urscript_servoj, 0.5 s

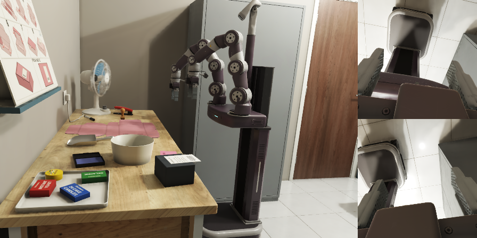R joints 39 8 16 112 0 45 -39, 319 -404 1001, 0 0 -100, 0 -100 0, 94. L joints -45 12 -9 123 0 55 45, 285 -38 1068, 0 0 -100, 0 -100 0, 94. Torso joints 684. Base. Camera 756 1655 1281, -22 -95 -20, -97 22 6
servoj([0.6832, 0.1374, 0.2788, 1.9474, -0.0011, 0.7783, -0.6824]) # right
rq_move(0) # right
servoj([-0.7806, 0.2048, -0.1614, 2.1389, 0.0009, 0.9593, 0.7800]) # left
rq_move(0) # left
set_torso([0.684])
set_base([0.000, 0.000, 0.0000])

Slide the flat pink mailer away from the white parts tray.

servoj([0.6877, 0.1468, 0.2771, 1.9517, -0.0003, 0.7666, -0.6874]) # right
servoj([-0.7850, 0.2091, -0.1571, 2.1408, 0.0003, 0.9491, 0.7849]) # left
set_torso([0.704])
set_base([0.000, 0.000, -0.0001])
